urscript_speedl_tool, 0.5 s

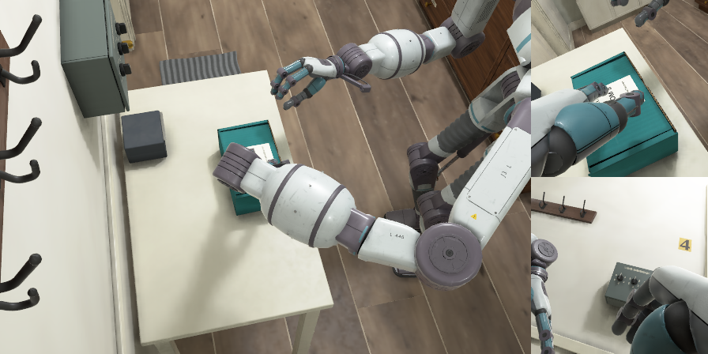R 66 1141 964, -73 40 -56, -43 -90 -8, 38, tips 21 29 153, 30 87 155, 5 88 155. L -8 1201 697, 21 96 -19, 25 -24 -94, 51, tips 88 -108 106, 47 -180 115, 4 -178 138. Base. Camera 1331, 1 85 53, 100 -1 0

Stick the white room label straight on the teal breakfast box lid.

speedl(in_tool([-0.007, 0.003, -0.007, 0.00, 0.00, 0.00]), a=5) # right
rq_move(173) # right
set_thumb([0.000, 0.000, 0.000]) # right
set_index([0.000, 0.000, 0.000]) # right
set_middle([0.000, 0.000, 0.000]) # right
speedl(in_tool([0.052, 0.005, -0.012, 0.00, -0.57, -0.10]), a=5) # left
rq_move(133) # left
set_thumb([0.000, 0.000, 0.000]) # left
set_index([0.000, 0.000, 0.000]) # left
set_middle([0.008, -0.033, -0.034]) # left
set_base([0.000, 0.000, 0.000])
